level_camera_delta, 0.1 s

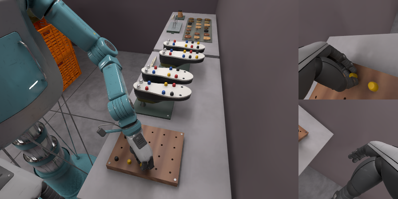R -200 346 96, 0 100 0, 94 0 -34, 96, tips 15 -12 123, 21 106 124, 4 106 125. L -33 571 280, 0 100 0, -67 0 74, 8, tips 15 -33 125, 24 -56 126, 6 -56 126. Base. Camera 586, -1 68 73, 100 1 0

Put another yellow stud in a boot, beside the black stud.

R500500500 L500497501500500500492t501493499i499502499m500504499 B500500500
